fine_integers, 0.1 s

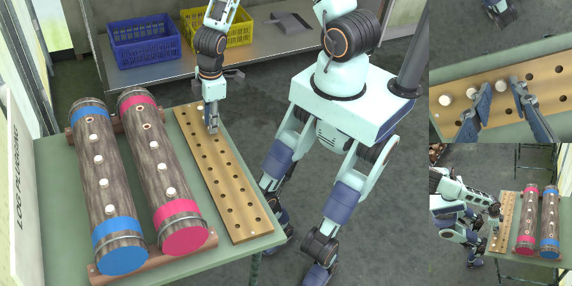R 264 -255 44, 0 -1 -100, 41 91 0, 32. Base. Camera 893 420 887, -49 -51 -71, -72 69 0
26425,-25539,4431,6510,30703,-71,3212,0,0,0

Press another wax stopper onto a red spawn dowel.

26439,-25532,4028,6508,30687,-75,3212,-1,-2,-1
